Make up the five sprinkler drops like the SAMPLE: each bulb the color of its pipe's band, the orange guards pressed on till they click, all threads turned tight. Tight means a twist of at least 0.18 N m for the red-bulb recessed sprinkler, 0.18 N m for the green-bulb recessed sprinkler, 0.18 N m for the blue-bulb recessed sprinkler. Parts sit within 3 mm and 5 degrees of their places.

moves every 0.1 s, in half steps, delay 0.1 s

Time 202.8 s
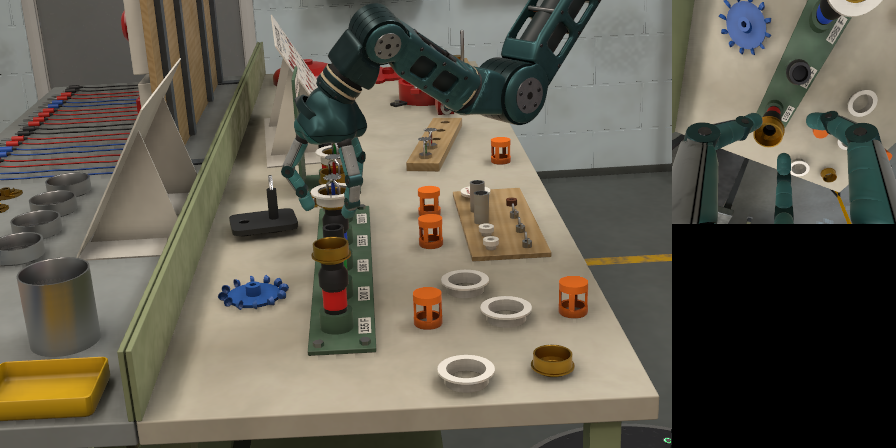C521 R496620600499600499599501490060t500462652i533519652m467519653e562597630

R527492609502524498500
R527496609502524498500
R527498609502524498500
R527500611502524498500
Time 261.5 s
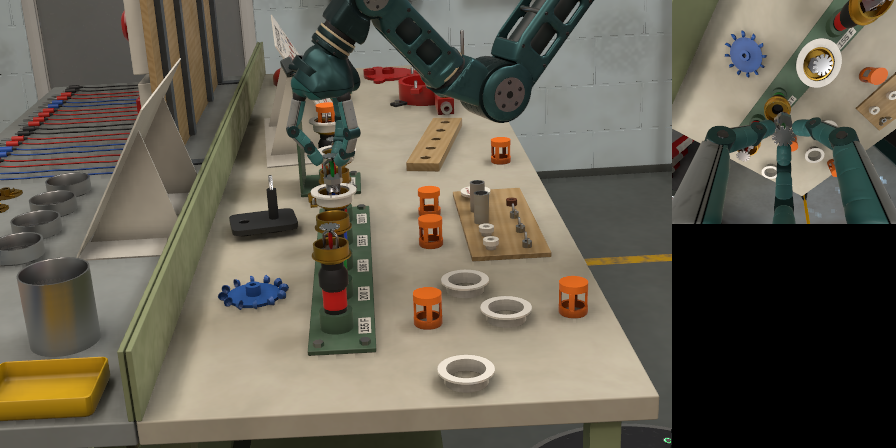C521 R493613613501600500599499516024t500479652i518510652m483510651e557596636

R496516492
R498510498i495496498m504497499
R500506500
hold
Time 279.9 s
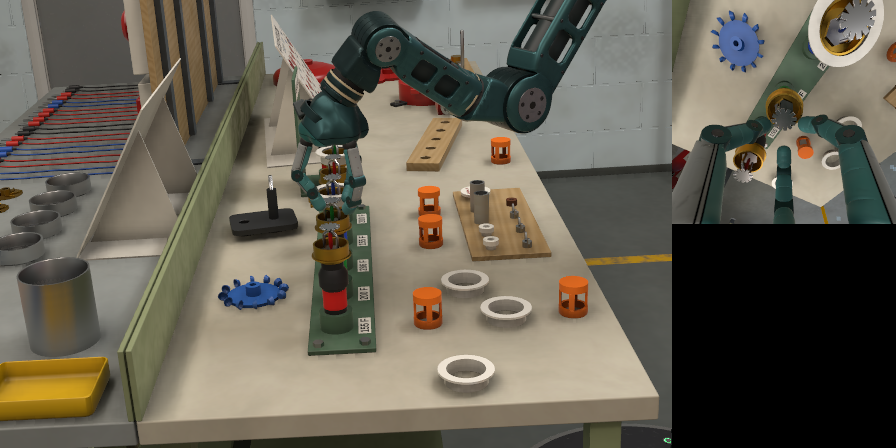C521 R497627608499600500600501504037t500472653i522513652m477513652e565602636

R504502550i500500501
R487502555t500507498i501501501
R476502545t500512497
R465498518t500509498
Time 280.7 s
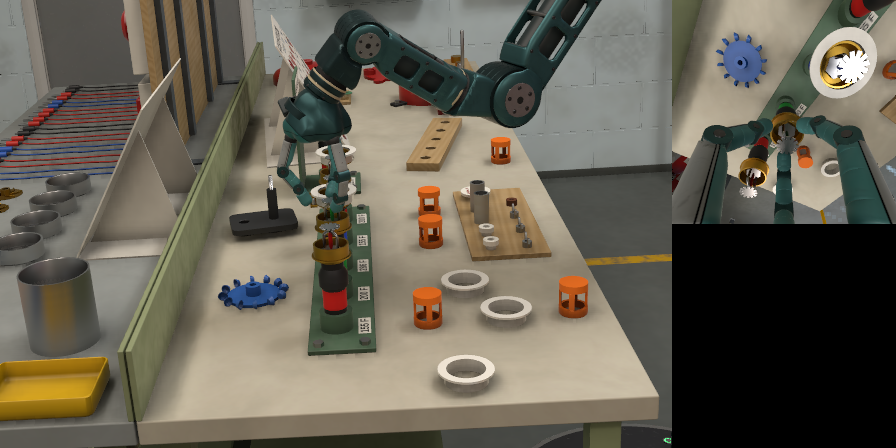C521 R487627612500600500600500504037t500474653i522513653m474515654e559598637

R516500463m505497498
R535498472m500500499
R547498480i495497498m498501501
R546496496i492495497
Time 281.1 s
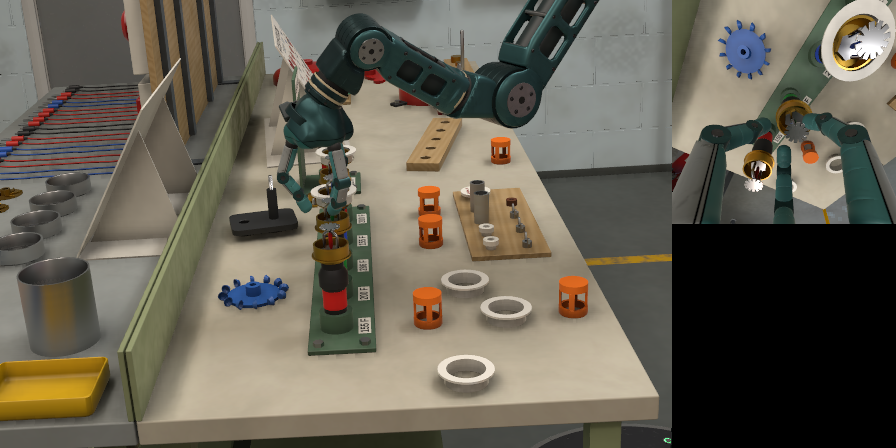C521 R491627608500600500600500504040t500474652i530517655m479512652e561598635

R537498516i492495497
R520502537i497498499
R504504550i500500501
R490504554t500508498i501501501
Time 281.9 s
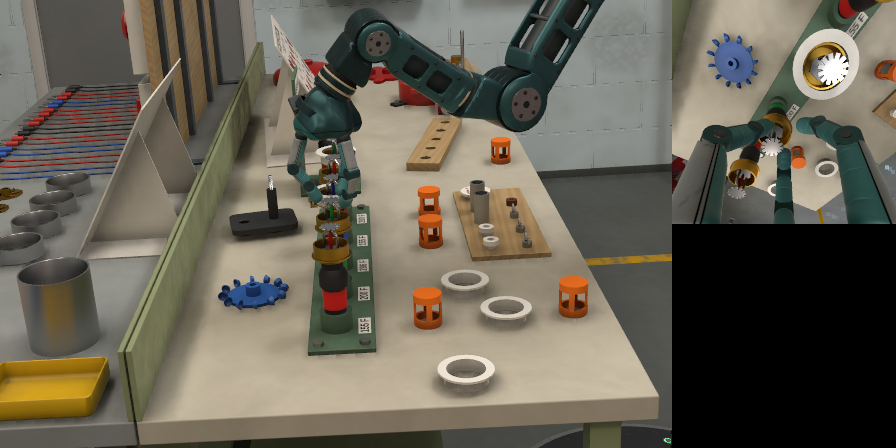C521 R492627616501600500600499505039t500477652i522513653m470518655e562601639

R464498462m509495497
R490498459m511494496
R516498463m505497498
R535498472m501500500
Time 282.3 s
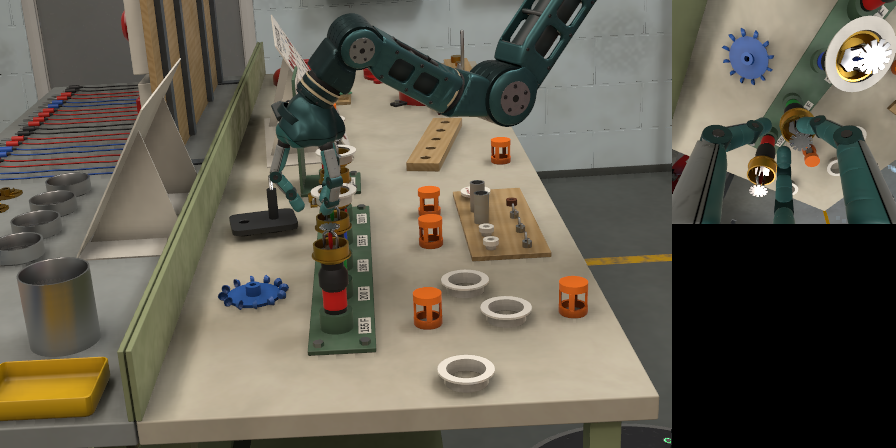C521 R488627609500600501600500504038t500474653i527516654m479512651e560598635

R543498482i495497498m499501501
R526498505i492495497
R501500528i492495497
R493502530i494496497
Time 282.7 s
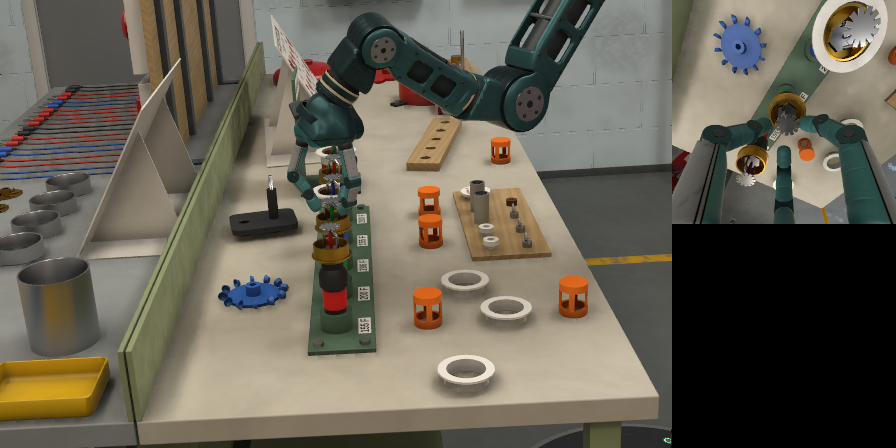C521 R493627610499600500600501504035t500474653i523513652m478513652e563600637

R495502516i498499499
Ri501501501
hold
Ri502501501
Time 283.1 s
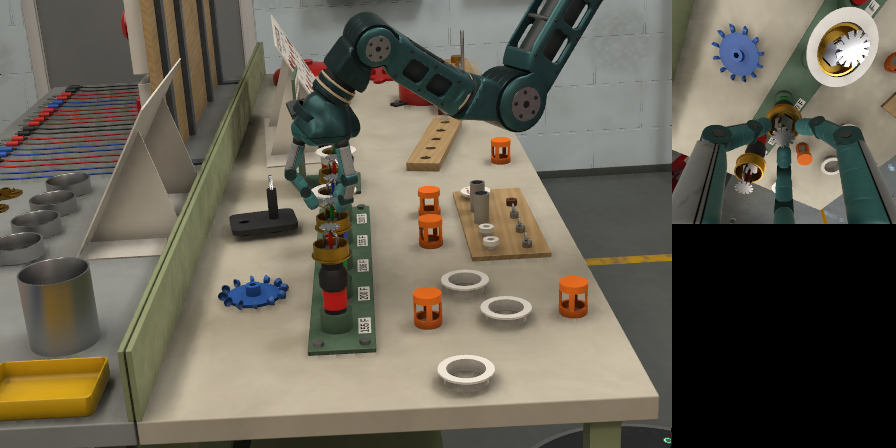C521 R493627612500600500600500504034t500474653i522513652m478513652e563601637

hold
hold
hold
hold
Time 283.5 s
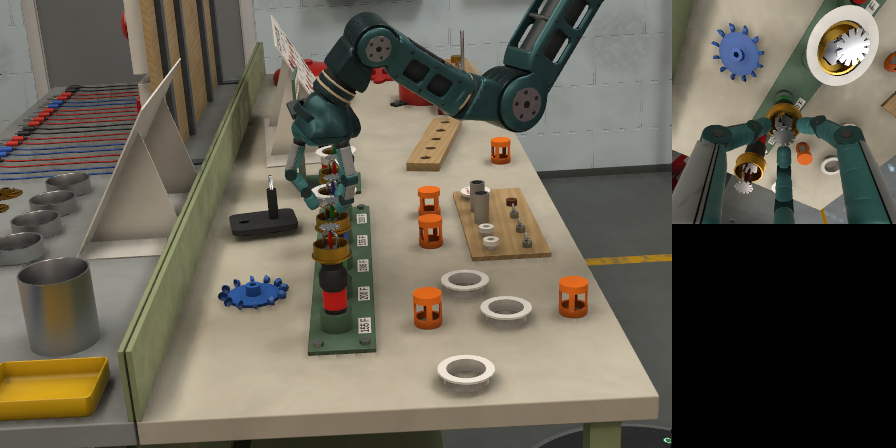C521 R492628612500600500600500504035t500474653i522513653m478513652e563601637

R498498500
hold
hold
hold
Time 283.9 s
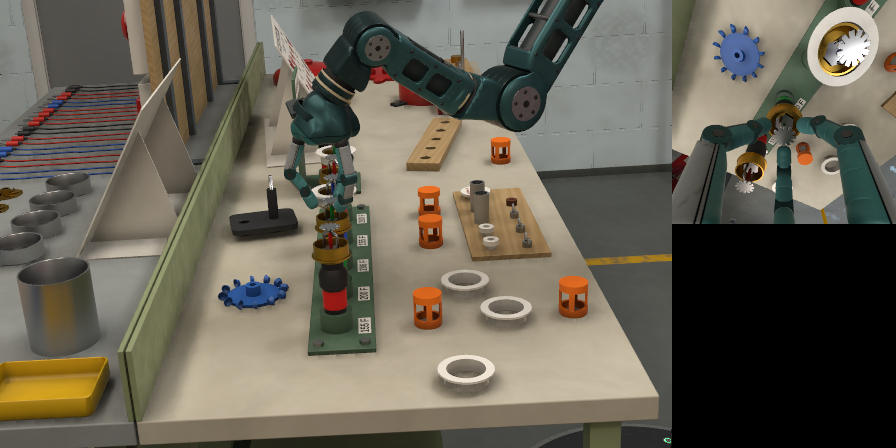C521 R492627612500600500600500504035t500474653i523513653m478513652e563600637

R478498501
R462498496
R477498481
R507500468
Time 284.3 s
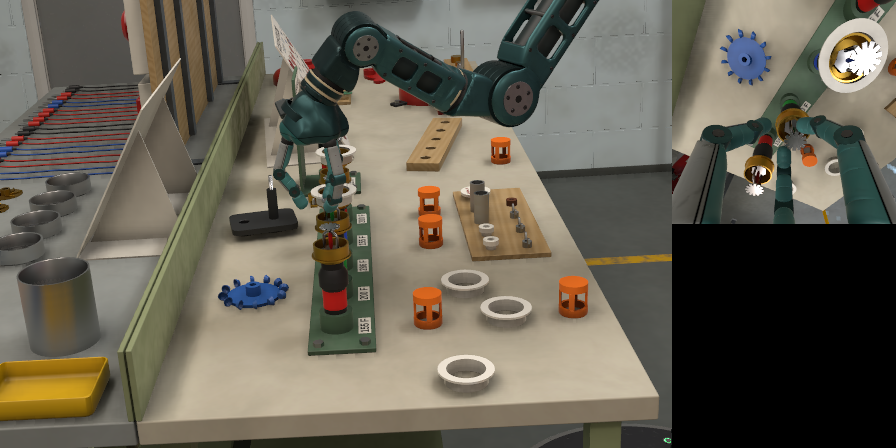C521 R487627610500600500600500504036t500474653i523513653m477513653e559598636

R531498471
R547500480
R546498496i491495497
R537500518i491495497
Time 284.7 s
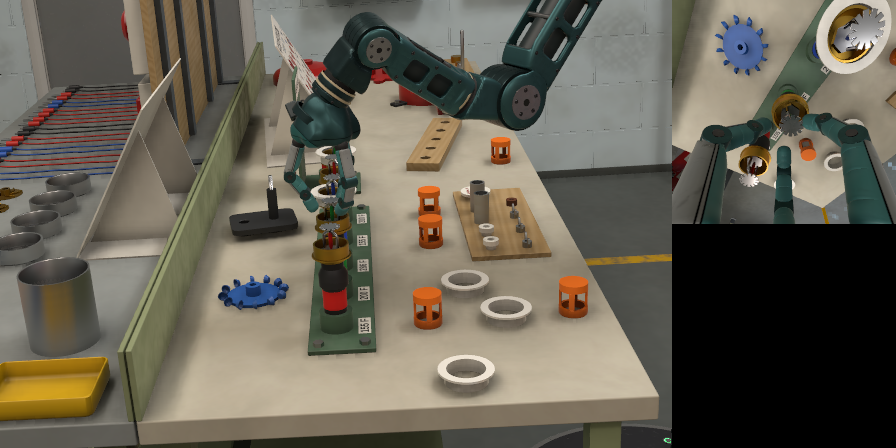C521 R495627607499600500600501504037t500474653i525514653m477513653e564601635

R520502537i496498499
R506504548i500500501
R490504554t500508498i501501501
R478500541t500511497
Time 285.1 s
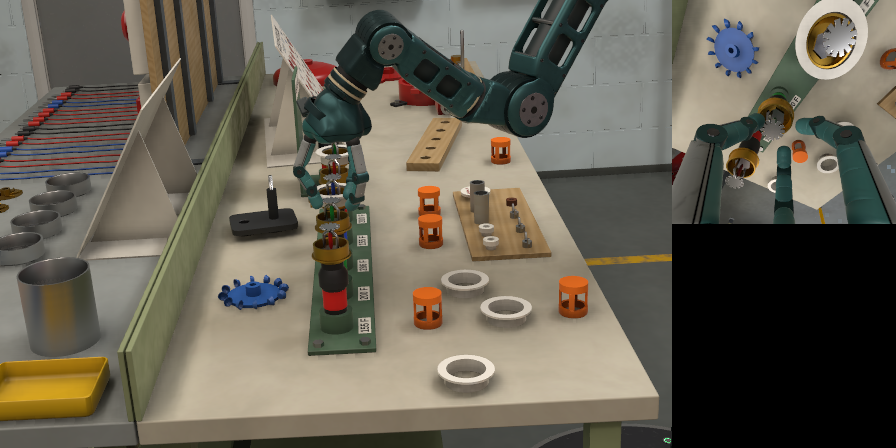C521 R496627615500600500600500505038t500469654i522513653m477513653e566603639

R463496514t500508497
R458500492t500501500
R457500472t500498501
R464498462m510494497
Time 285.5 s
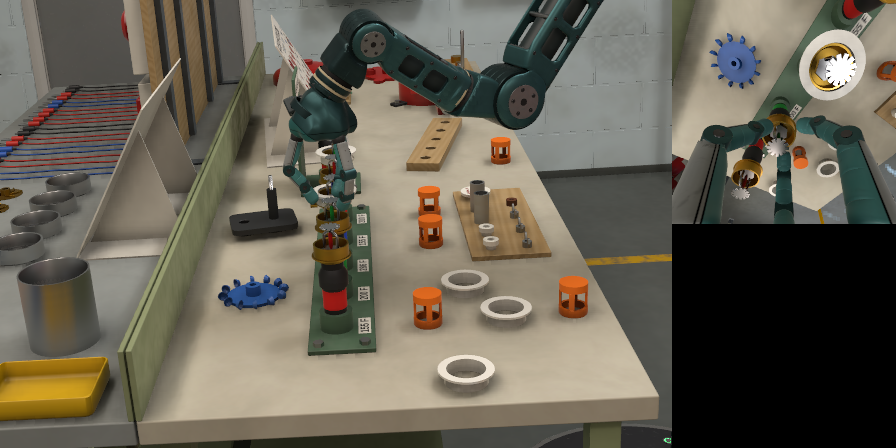C521 R489627614500600500600500505041t500475652i522513653m469518655e560599638

R488498461m511494496
R516500463m505497498
R535498472m501500500
R549500480m498501501
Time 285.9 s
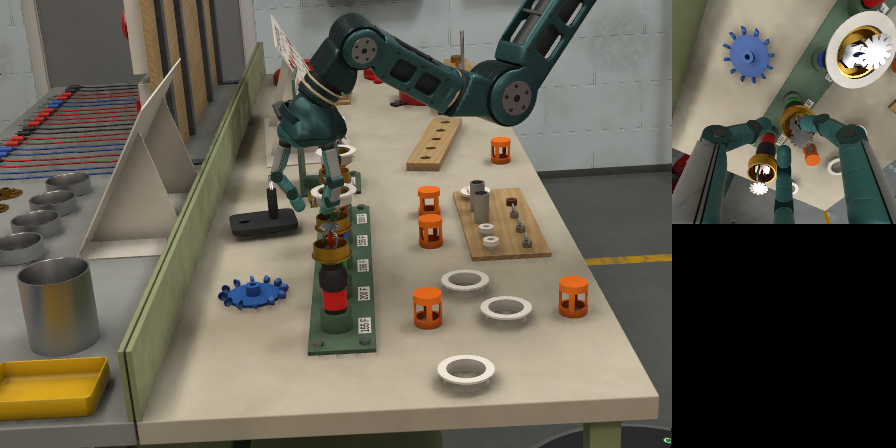C521 R490627608500600500600500504040t500474653i530517655m479512652e561598635

R546498496i492495497
R533498513i492495497
R501502526i497498498
R473504529t500502499i499500500
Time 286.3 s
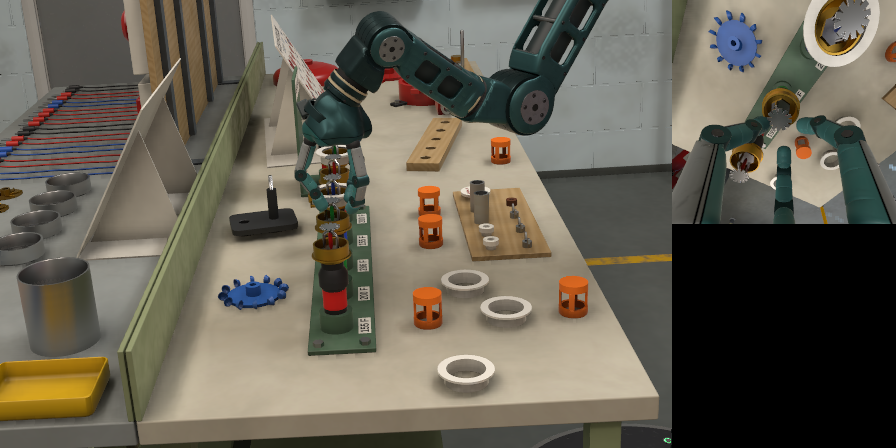C521 R496627608499600500600501504037t500471654i522513652m477513652e565602636

R473502523i501501500
Ri502501501
hold
hold
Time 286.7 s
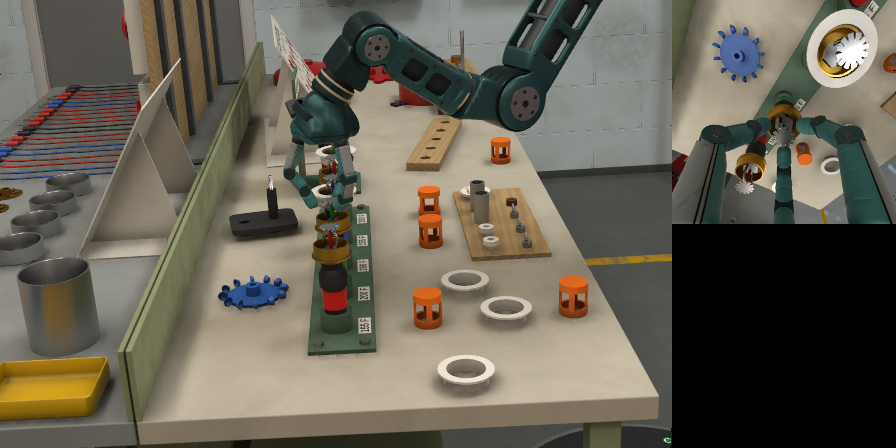C521 R492627612500600500600500504036t500474653i523513652m477513652e563600637

hold
Rt500503500i498499500m502499500
Rt500505500i493496500m507496500
Rt500505500i494497500m506497500
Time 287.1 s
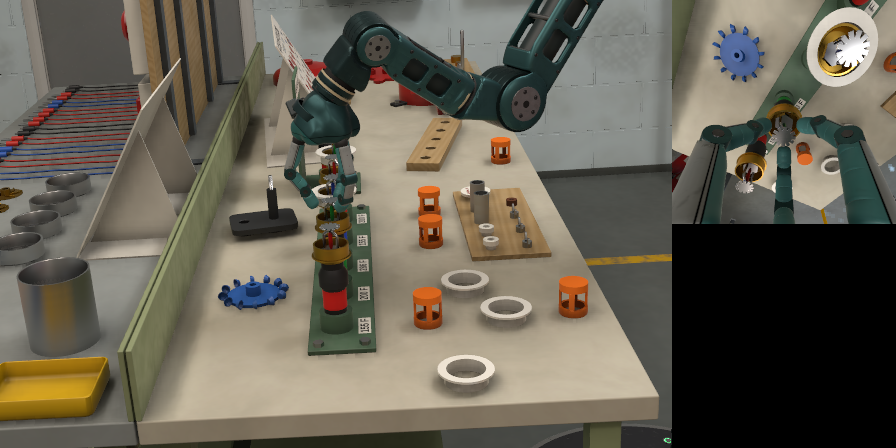C521 R492627612500600500600500504032t500476652i521512653m479512652e563601637

Rt500505500
Rt500505500i496498500m500500499
Rt500505498i494496497m507496497
Rt500515493i480489489m520488489
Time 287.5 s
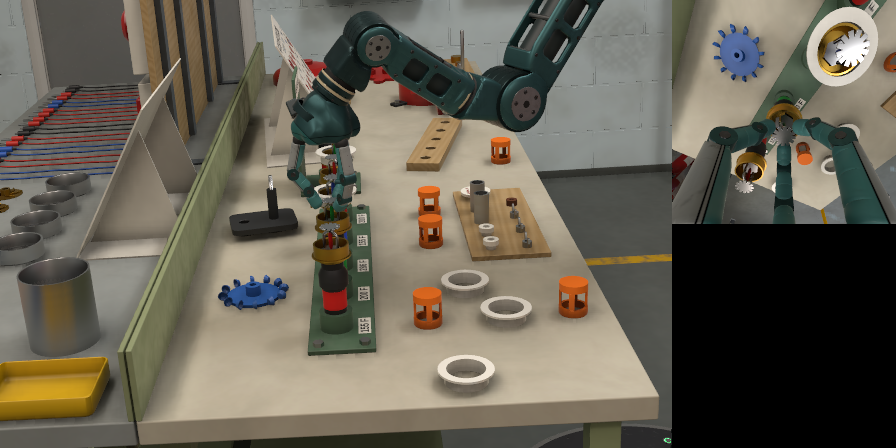C521 R492627612500600500600500504025t500480653i518510653m481511653e563601637

Rt500519489i475486483m527485484
Rt500518490i477487485
Rt500521488i474485482m528484481
Rt500523487i471483479m531482478
Rt500526484i468482475m534480474
Rt500526485
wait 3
R502496498
hold
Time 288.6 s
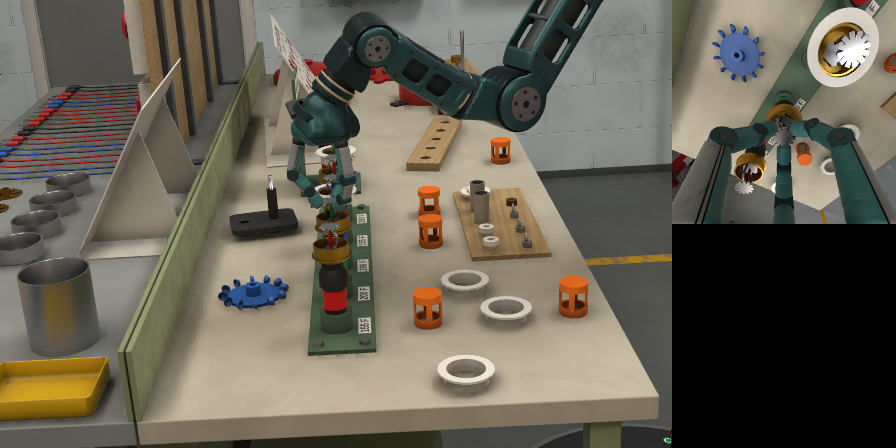C521 R492627612500600500600500504021t500481652i516509651m483510652e563601637

hold
R502498498500526500500
R502498500500552500500
R500498498500562500500
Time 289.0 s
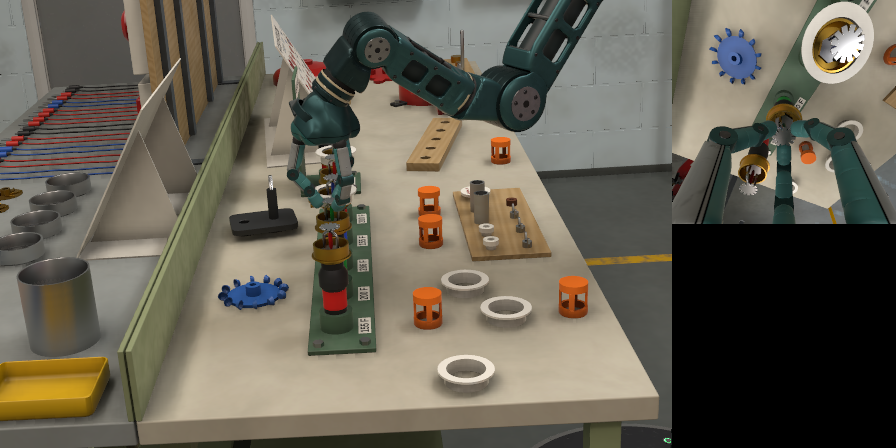C521 R492627612500600500599500487021t500481652i515509651m482510652e562600636

R500498498500560500500
R500496498500540500500i468483477m534481475
Rt500525485i468483476m534480474
hold
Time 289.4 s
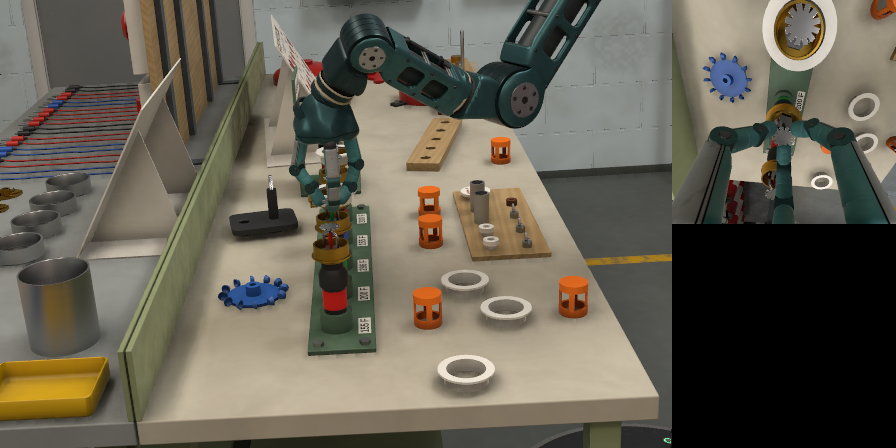C521 R492627612500600500592500460021t500482651i515509651m483510652e561598633

hold
Rt500514494i482490490m519489490
Rt500501500i499500500m501500500
Rt500499500i501500500m499500500
Rt500499500i501500500m499501500
Rt500498499i501500499m499501499
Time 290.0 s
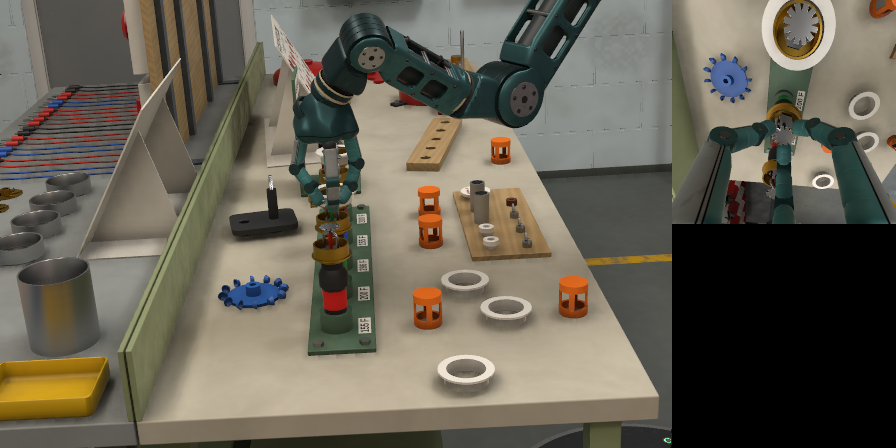C521 R492627611500600500592500460026t500479652i518510653m481511653e561598633

Rt500498499i501501499m498501499
Rt500491500i508505500m493504500
Rt500486500i514508500m488507500
Rt500482501i516509501m485509501
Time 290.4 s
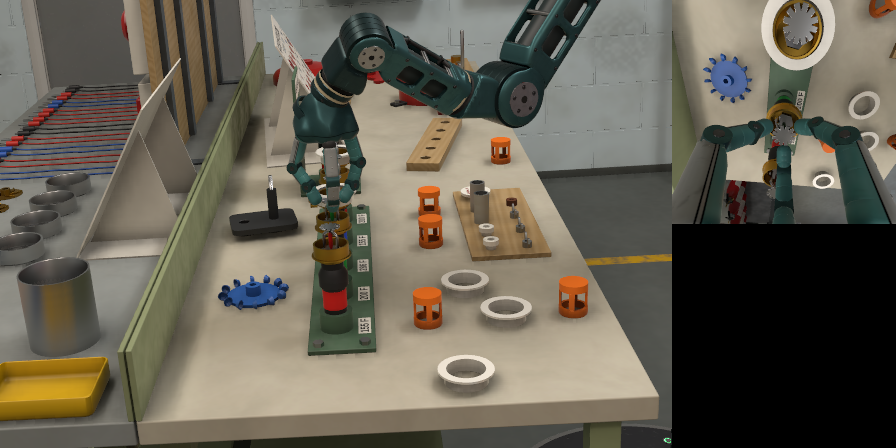C521 R492627611500600500592500460040t500471652i524514652m475514652e561598633

Rt500481500i517510500m484509500
Rt500482500i516509500m484509500
Rt500488500
hold
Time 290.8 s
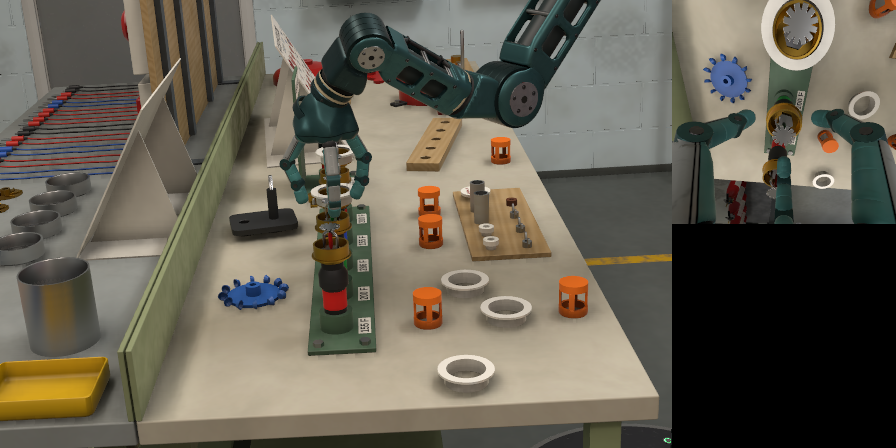C521 R492627612500600500592500460083t500449652i543525652m457525653e561598633

hold
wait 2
R500496500
R500490500
R500484500
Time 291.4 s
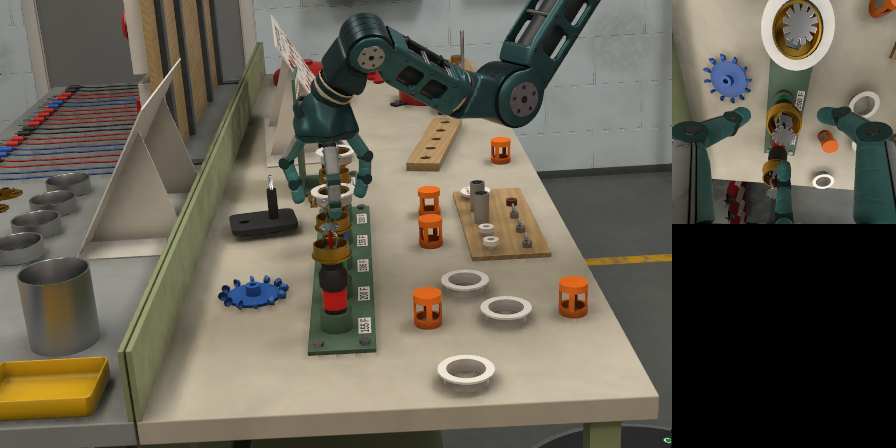C521 R492627612500600500592500460088t500448652i545526652m455526652e561597633

R500480500
R506472500500498500500
R518458501500494500500
R544460502500486500500
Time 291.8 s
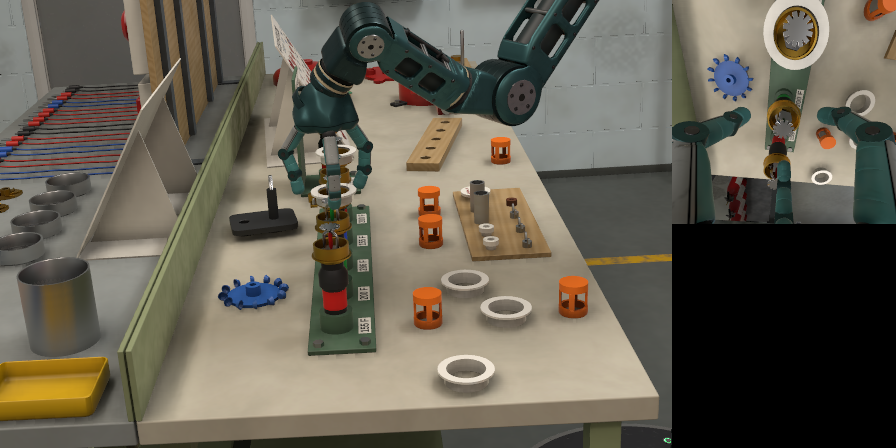C521 R493621612500600500592500461088t500448652i545526652m455526652e560597632

R578480502500474500500
R600510503500464500500
R606532505500462500500
R602550505500464498500
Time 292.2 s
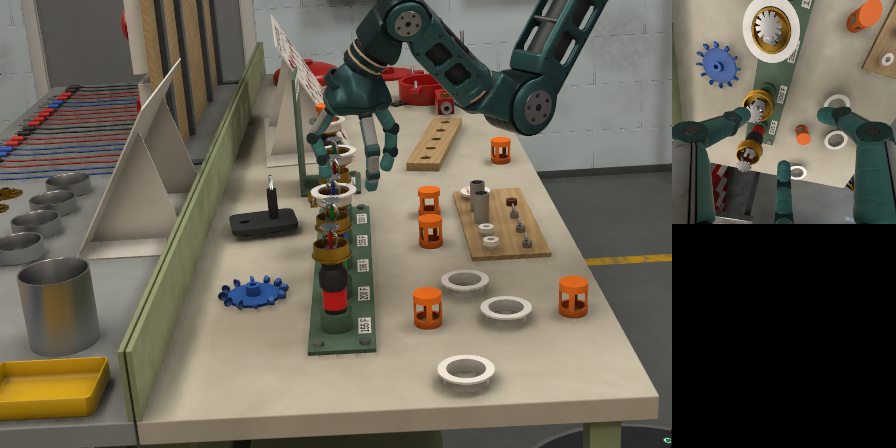C521 R507618612499600500597501477088t500448652i545526652m455526652e568603634

R598560502500466498500
R590570502500468498500
R584576504500470498500
R574580503500474498500
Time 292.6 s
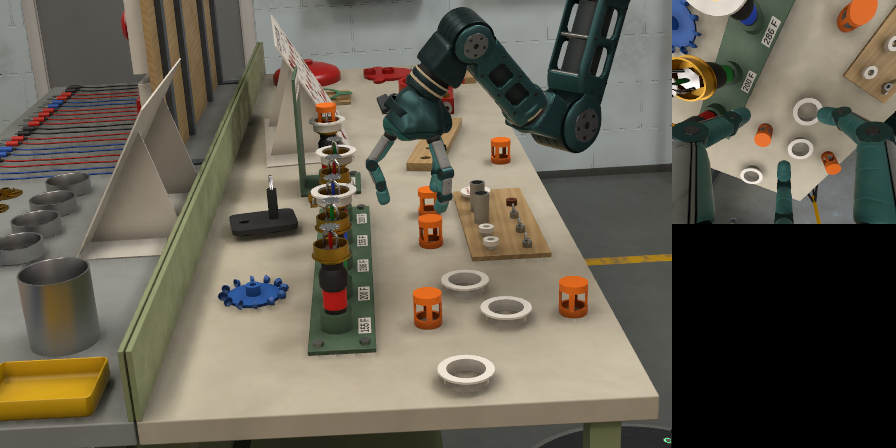C521 R530632612499600500600501505088t500448652i545526652m455526652e593615647

R558582503500480500500
R538572502500488500500
R520552501500494498500
R508530500
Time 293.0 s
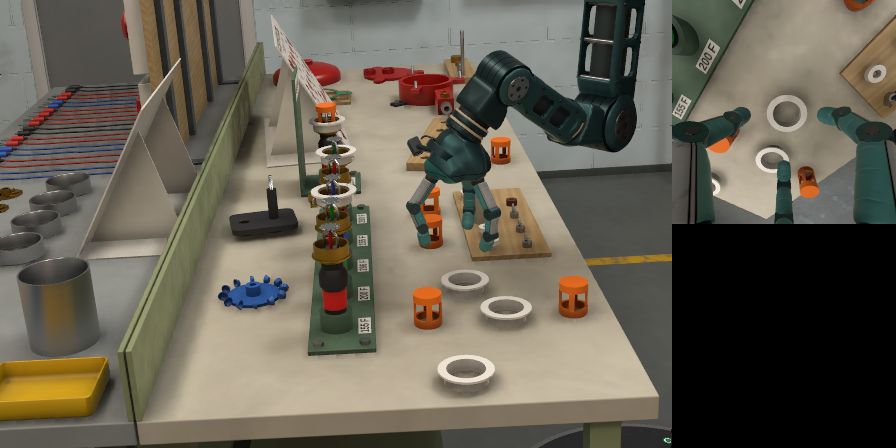C521 R541648613500600500598500517088t500448652i545526652m455526652e604617656

R502518500498498500500
R500510500
hold
hold
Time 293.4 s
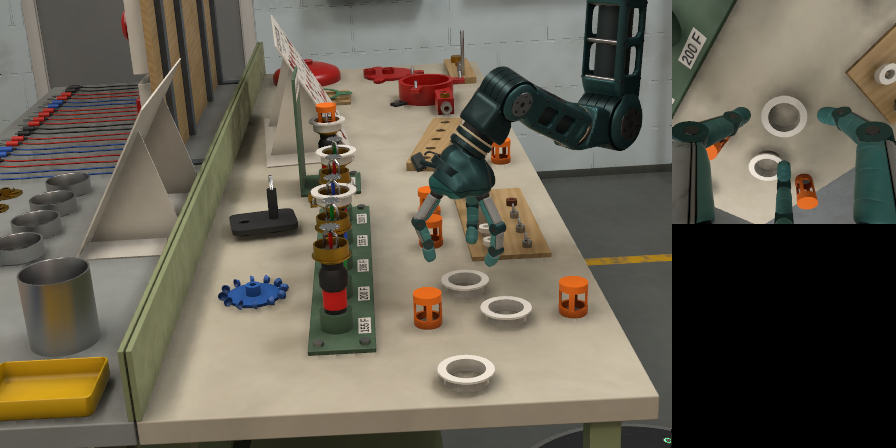C521 R541652613500600500598500519088t500448652i545526652m455526652e606617657

hold
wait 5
R500502500
hold
hold
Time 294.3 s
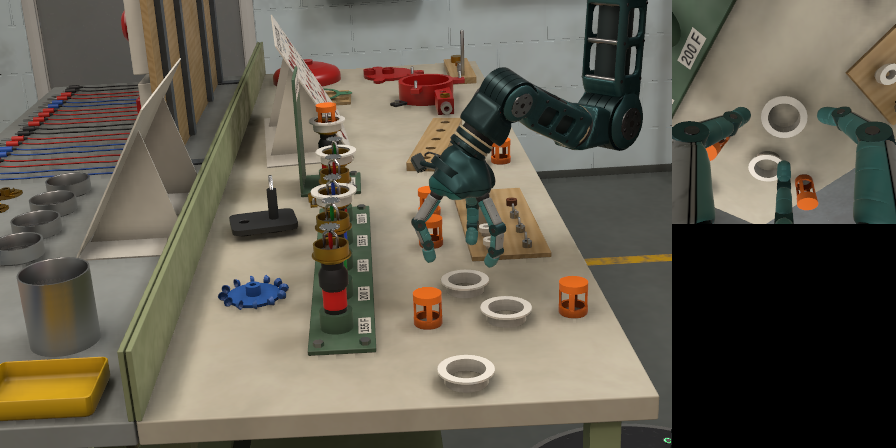C521 R541652613500600500598500519088t500448652i545526652m455526652e606617657

hold
R500522500t500501500i499499500m501499500
R500546500t500509499i489494499m511494499
R500556500t500502500i498499500m502499500
R500550500t500507499i491495499m509495499
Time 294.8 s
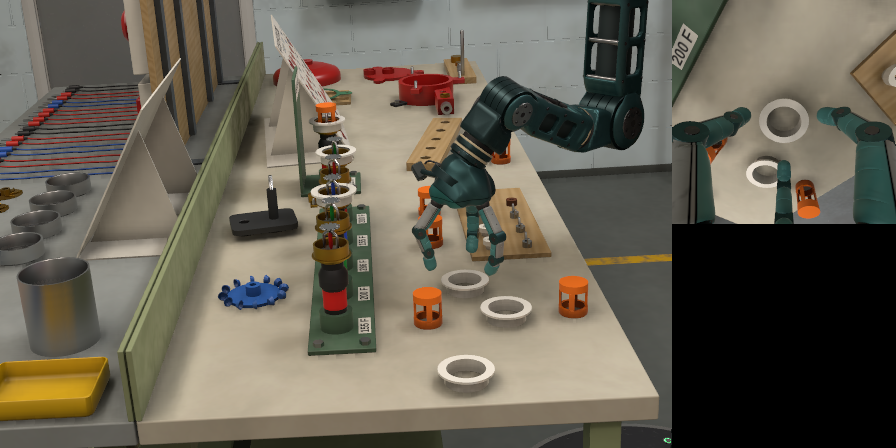C521 R541657613500600500598500519083t500450652i543525652m457525652e607617658

R500530500t500499501i502501501m497502501
R500510500
hold
Rt500499500i502501500
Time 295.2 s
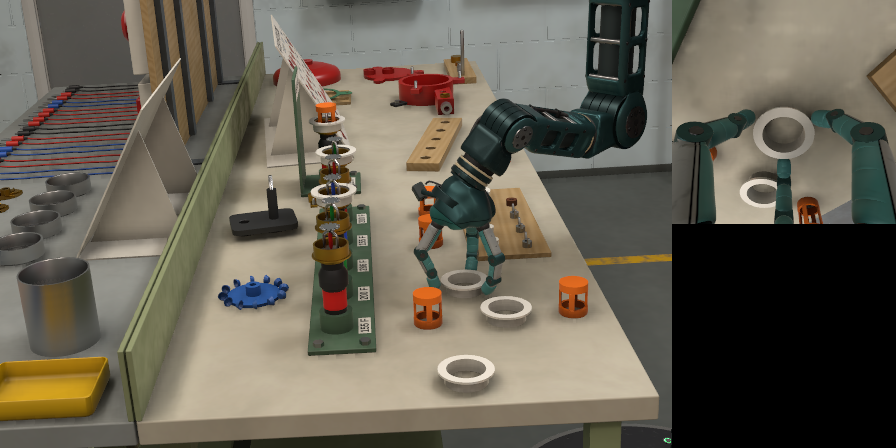C521 R541663613500600500598500519079t500452653i541524653m459524653e608617659

R500500500t500503500i497498500m503498500
Rt500505500i495497500m505497500
Rt500505500
Rt500505500i495497500m505497500
Rt500502499i498499499m503499499
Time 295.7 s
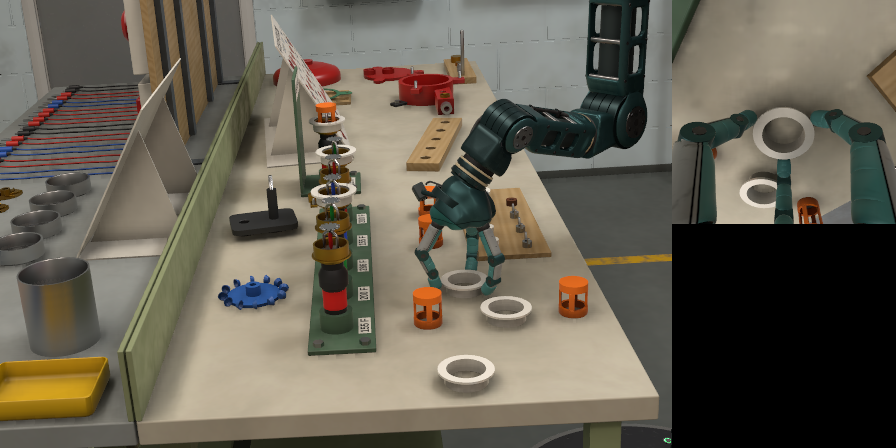C521 R541663613500600500598500519070t500456653i537522653m462522653e608617659

Rt500505499i493496498m507496498
Rt500506499i492496498m507496498
R500498500t500506499
R500496500
R500490500
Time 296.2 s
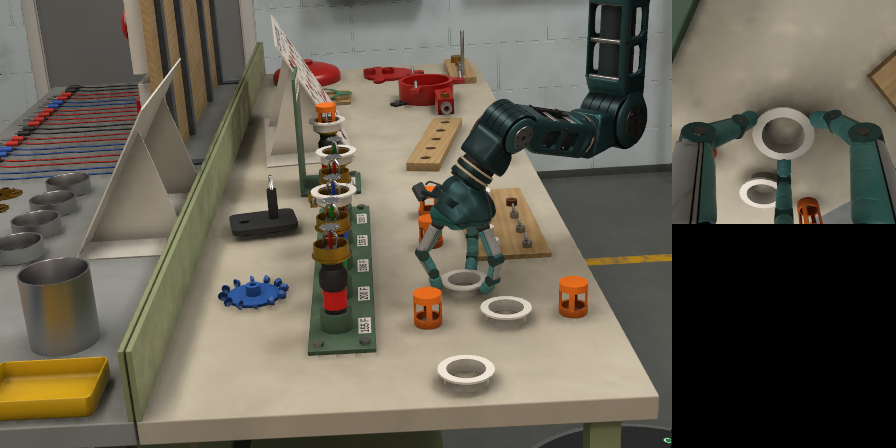C521 R541663613500600500598500519068t500457653i536521652m463521652e608617659

R500482500
R496464504500502500500
R492448508502506500500
R481428519502514500500
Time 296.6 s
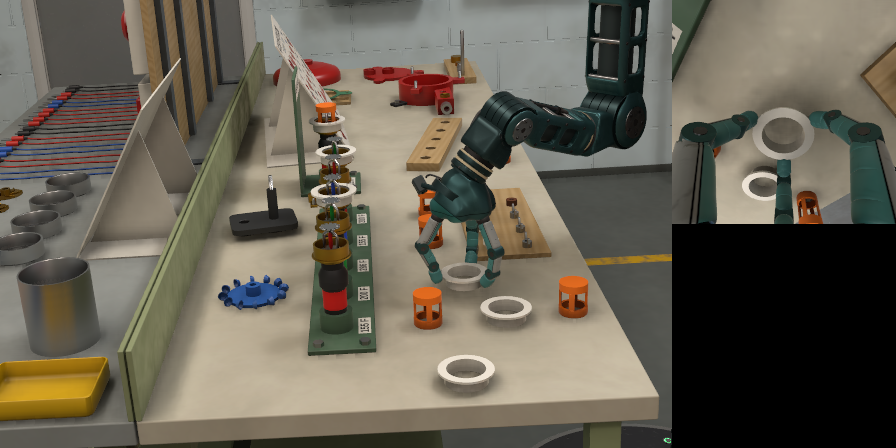C521 R541658614500600500598500518068t500457652i536521652m463521652e607617658

R469416531500520500500
R458416544500528500500
R452422552500534498500
R448432554500536498500
